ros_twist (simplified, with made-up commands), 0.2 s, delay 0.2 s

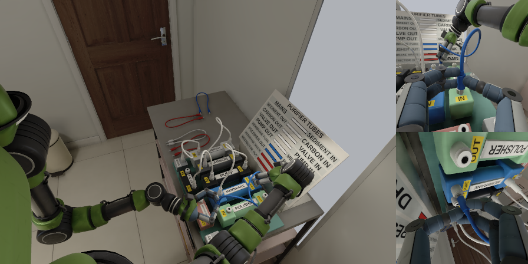R 706 -82 962, -19 64 -75, -93 13 34, 0, tips 0 -6 125, 12 15 132, -12 -4 125. L 487 -72 1003, 85 -53 -2, -53 -84 -7, 4, tips 0 10 125, 12 -11 131, -12 -12 132. Base. Camera 152 -313 1757, 49 53 -70, 74 -67 1

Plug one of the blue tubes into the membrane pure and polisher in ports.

right_twist: {linear: {x: 0.001, y: 0.000, z: 0.006}, angular: {x: -0.22, y: -0.11, z: -0.02}}
right_gripper: {position: 0.025}
right_thumb: {thumb_x: 0.000, thumb_y: -0.036, thumb_z: 0.011}
right_index: {index_x: 0.000, index_y: 0.021, index_z: 0.005}
right_middle: {middle_x: 0.000, middle_y: 0.048, middle_z: 0.007}
left_twist: {linear: {x: 0.000, y: 0.000, z: 0.000}, angular: {x: 0.00, y: 0.00, z: 0.00}}
left_gripper: {position: 0.000}
left_thumb: {thumb_x: 0.000, thumb_y: 0.000, thumb_z: 0.000}
left_index: {index_x: 0.000, index_y: 0.000, index_z: 0.000}
left_middle: {middle_x: 0.000, middle_y: 0.000, middle_z: 0.000}
cmd_vel: {linear: {x: 0.000, y: 0.000}, angular: {z: 0.00}}
